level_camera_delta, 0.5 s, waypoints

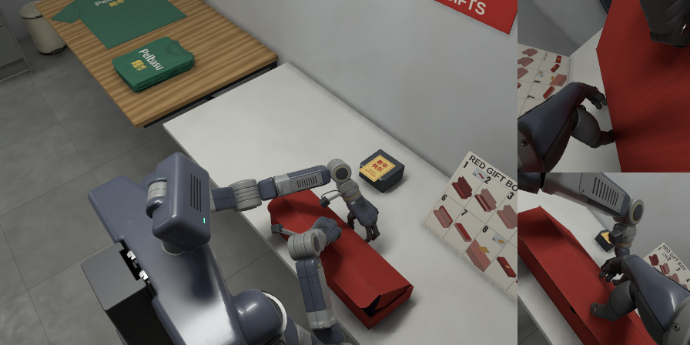R 104 1212 806, 9 98 16, 50 -19 85, 51, tips 15 13 124, 24 79 125, 6 79 125, -10 40 66, -22 39 59. L 238 1313 896, 1 100 0, -70 1 71, 50, tips 14 -14 124, 23 -80 125, 6 -79 125, -10 -40 66, -21 -39 60. Base. Camera 1382, -5 74 67, 100 7 0

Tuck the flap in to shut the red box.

R509518504521500487487t500502500i500500500m500500500r500500499l500500500 L500500500500500500501t502501499m500500500r500500500l500500500 B500500500
